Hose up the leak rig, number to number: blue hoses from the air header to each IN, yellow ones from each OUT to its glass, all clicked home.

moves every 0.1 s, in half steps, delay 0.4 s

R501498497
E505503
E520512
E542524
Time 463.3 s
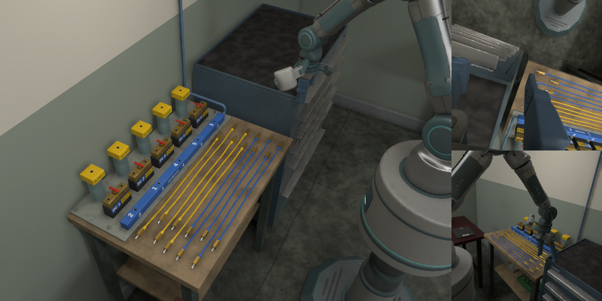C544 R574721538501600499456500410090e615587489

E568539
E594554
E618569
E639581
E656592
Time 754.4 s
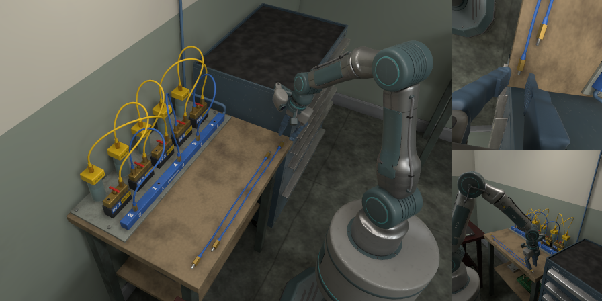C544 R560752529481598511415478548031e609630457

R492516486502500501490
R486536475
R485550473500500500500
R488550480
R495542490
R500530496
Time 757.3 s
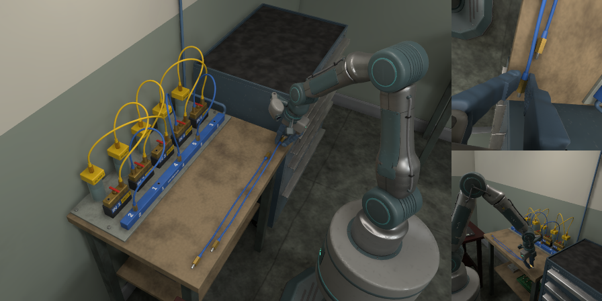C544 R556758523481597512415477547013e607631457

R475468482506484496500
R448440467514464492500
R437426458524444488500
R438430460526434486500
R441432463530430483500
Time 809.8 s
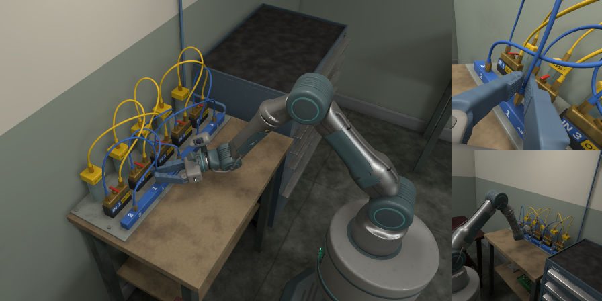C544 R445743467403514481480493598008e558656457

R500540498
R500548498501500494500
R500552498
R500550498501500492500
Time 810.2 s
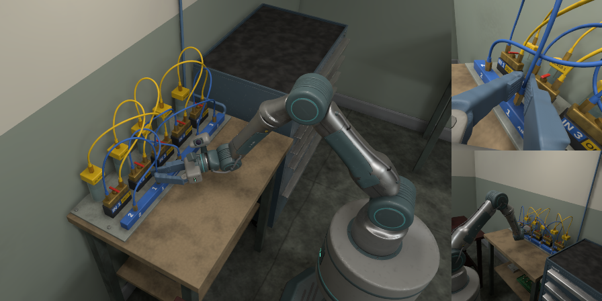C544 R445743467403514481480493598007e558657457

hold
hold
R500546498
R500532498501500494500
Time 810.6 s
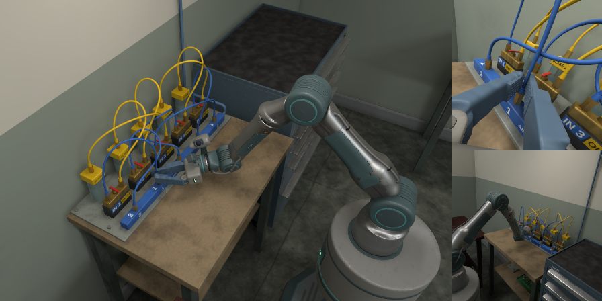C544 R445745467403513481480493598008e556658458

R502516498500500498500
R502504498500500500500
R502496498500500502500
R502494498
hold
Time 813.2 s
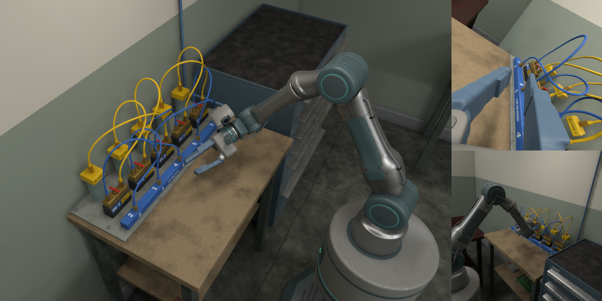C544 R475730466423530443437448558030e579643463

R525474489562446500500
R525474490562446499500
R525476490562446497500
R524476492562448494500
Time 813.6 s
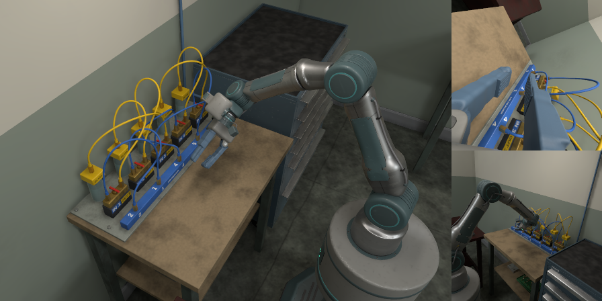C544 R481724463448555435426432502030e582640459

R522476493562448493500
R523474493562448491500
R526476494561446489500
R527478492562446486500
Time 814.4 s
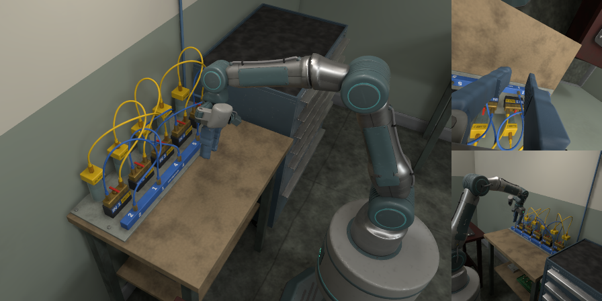C544 R490715460490598484463481409030e586634442

R515522496557448471500
R512524499556450469500
R508524501555450468500
R506524502554450467500
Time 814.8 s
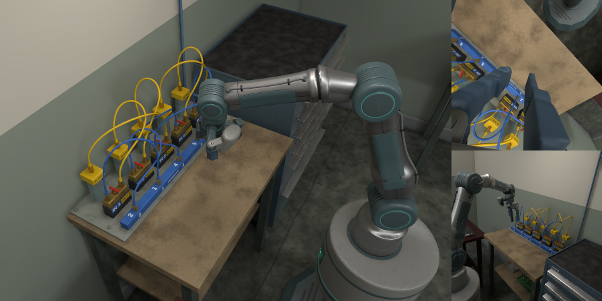C544 R495714458502597526501526403030e587632432

R503524503555450466500
R502524502555448465500
R500526502553448465500
R500526500551448465500
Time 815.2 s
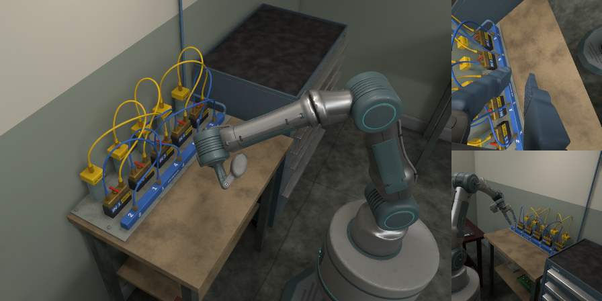C544 R497719458504578563542556428030e583634424

R499528498551448464500
R497530495551448463500
R498534495549446462500
R498540495545446462500
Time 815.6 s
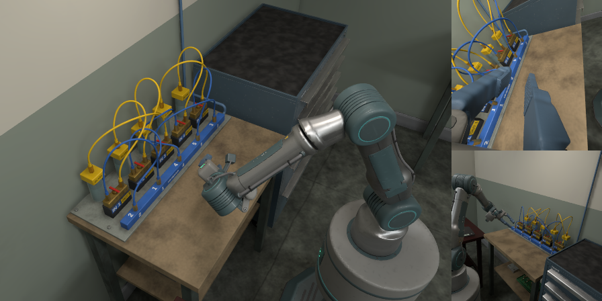C544 R497724458491548587576560475030e578637418

R497544492541448464500
R497546489534450466500
R499538490524462473500
R501522496514478483500
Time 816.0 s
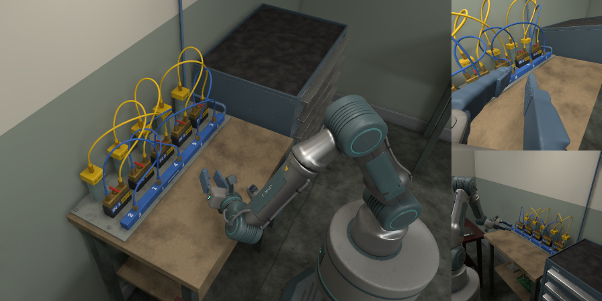C544 R496731457466521592590536525030e573641413

R501508498508490493500
hold
hold
hold
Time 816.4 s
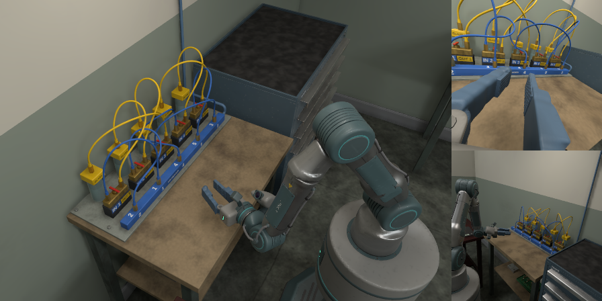C544 R495741455439511579580505560030e567645412

hold
hold
hold
hold
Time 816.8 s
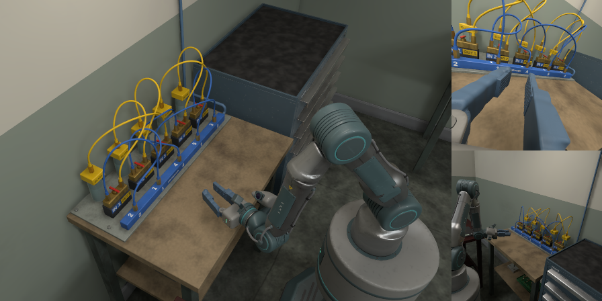C544 R495742454436510576577500564030e566646412

R503496503
hold
hold
R503498503
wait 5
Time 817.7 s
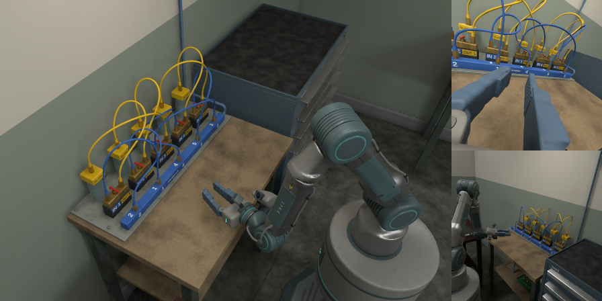C544 R495742455436510576577500564030e566646412

hold
hold
hold
hold
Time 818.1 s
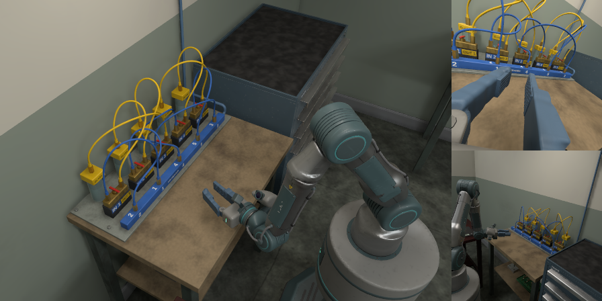C544 R495742455436510576577500564030e566646413

hold
hold
hold
hold
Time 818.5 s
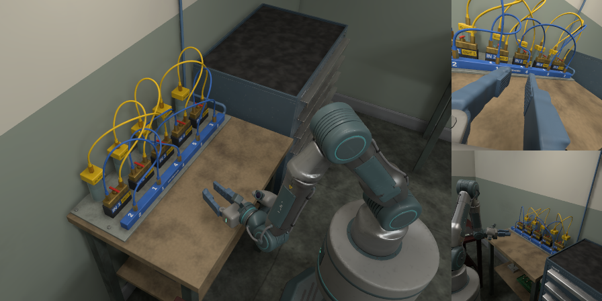C544 R495742455436510577577500564030e566646413

done
